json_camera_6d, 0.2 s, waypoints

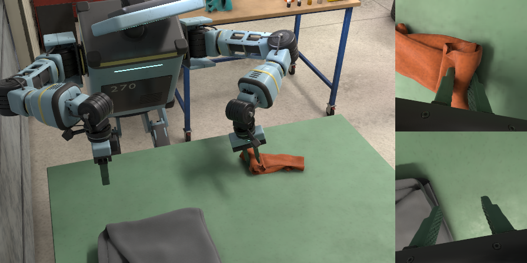R -263 119 1415, 2 86 51, -24 -49 84, 61. L 187 97 1685, 26 77 58, -96 27 7, 21. Base. Camera 1091, 0 -81 -59
{"right": {"position": [-0.263, 0.119, 1.415], "rotation": [-0.971, 0.141, -0.193, -0.238, -0.493, 0.837], "gripper": 0.061}, "left": {"position": [0.187, 0.097, 1.685], "rotation": [0.101, 0.580, -0.808, -0.961, 0.268, 0.072], "gripper": 0.021}, "base": [0.000, 0.000, 0.000]}

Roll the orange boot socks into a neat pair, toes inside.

{"right": {"position": [-0.262, 0.119, 1.415], "rotation": [-0.971, 0.141, -0.194, -0.238, -0.493, 0.837], "gripper": 0.061}, "left": {"position": [0.190, 0.099, 1.687], "rotation": [0.101, 0.578, -0.810, -0.959, 0.273, 0.075], "gripper": 0.014}, "base": [0.000, 0.000, 0.000]}
